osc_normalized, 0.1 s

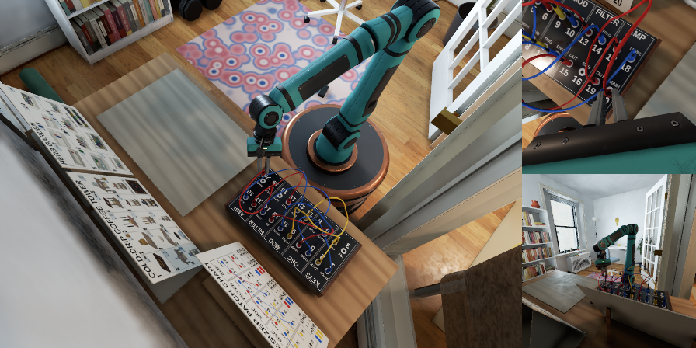R 563 -102 129, 32 28 -91, 64 -77 -1, 12. Base. Camera 1005 149 1113, -39 -23 -89, -60 79 6

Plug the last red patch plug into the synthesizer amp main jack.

[0.002, 0.003, -0.004, 0.018, -0.022, 0.000, 0.99, 0.000, 0.000, 0.000]
